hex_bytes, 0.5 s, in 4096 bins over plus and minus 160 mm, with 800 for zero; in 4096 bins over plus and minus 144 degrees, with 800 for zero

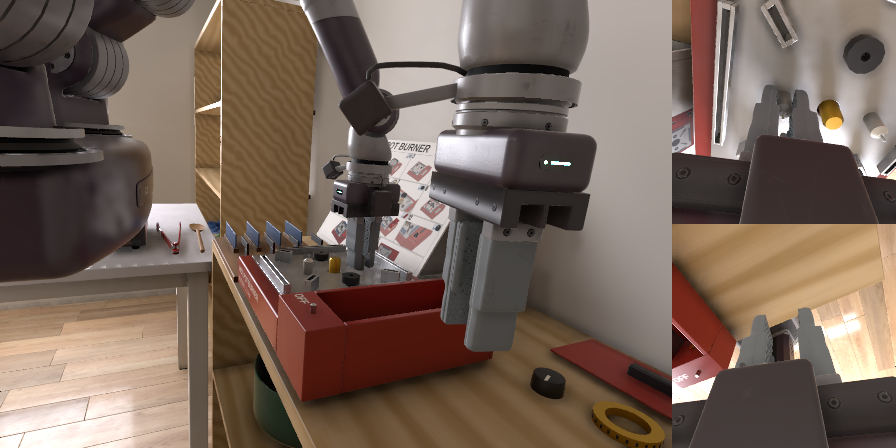R 103 112 244, 0 100 0, 16 0 -99, 26. L 52 185 593, -1 100 0, -88 -1 -48, 14. Base. Camera 262, 2 22 98, 100 -7 0

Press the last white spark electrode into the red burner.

8057FF802800800800B9D8007FC7C97FE7FF800B97800800800
